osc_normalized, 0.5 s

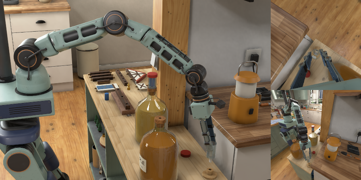R 669 -323 150, 21 -17 -96, -64 -77 -1, 35. Base. Camera 38 -1557 946, 24 89 -39, 97 -26 0

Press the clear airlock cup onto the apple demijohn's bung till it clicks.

[-0.322, 0.067, 0.658, -0.003, 0.000, 0.100, 0.62, 0.000, 0.000, 0.000]
